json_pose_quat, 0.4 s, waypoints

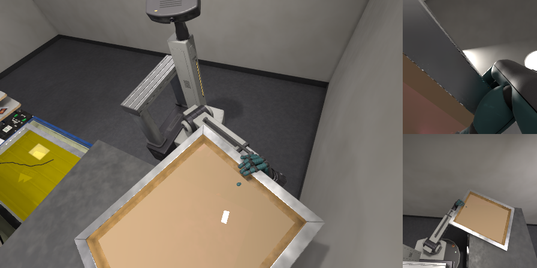R 444 -307 1263, -61 -68 42, 6 48 87, 39, tips 12 -9 123, 21 49 119, 4 43 119, -12 52 119, -28 77 107. Camera 522 -560 1871, -38 45 -81, 87 46 -16
{"arm": {"position": [0.444, -0.307, 1.263], "rotation": [0.820, 0.472, -0.263, -0.188], "gripper": 0.039, "thumb": [0.012, -0.009, 0.123], "index": [0.021, 0.049, 0.119], "middle": [0.004, 0.043, 0.119], "ring": [-0.012, 0.052, 0.119], "little": [-0.028, 0.077, 0.107]}}

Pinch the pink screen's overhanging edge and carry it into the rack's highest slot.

{"arm": {"position": [0.443, -0.306, 1.299], "rotation": [0.836, 0.443, -0.261, -0.191], "gripper": 0.027, "thumb": [0.020, 0.031, 0.122], "index": [0.020, 0.045, 0.117], "middle": [0.005, 0.040, 0.118], "ring": [-0.012, 0.050, 0.118], "little": [-0.027, 0.075, 0.107]}}
